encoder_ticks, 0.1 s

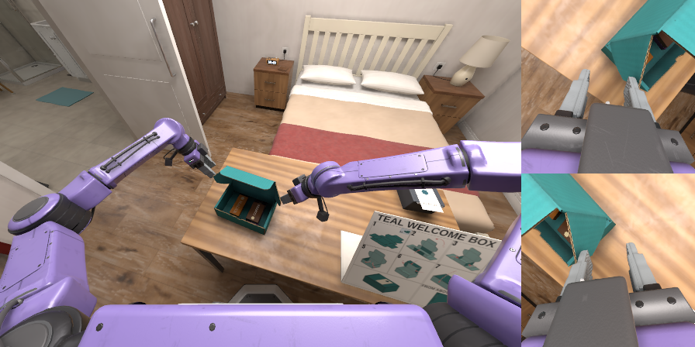R joints 128 42 38 128 -89 -37 61, 446 -107 171, 29 33 -90, 55 -83 -12, 50. L joints 71 48 106 81 -51 -93 -19, 572 199 172, -2 -44 -90, -97 -21 13, 50. Torso joints 788. Base. Head 0 52. Camera 124 1 717, 62 0 -79, 0 -100 0
3504,2529,2482,3504,1038,1623,2739,50,2861,2593,3258,2975,1465,987,1832,50,788,0,0,2048,2047,2639

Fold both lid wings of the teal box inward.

3480,2501,2519,3456,1110,1615,2461,50,2851,2553,3287,2962,1457,950,1638,50,787,0,0,2048,2048,2639
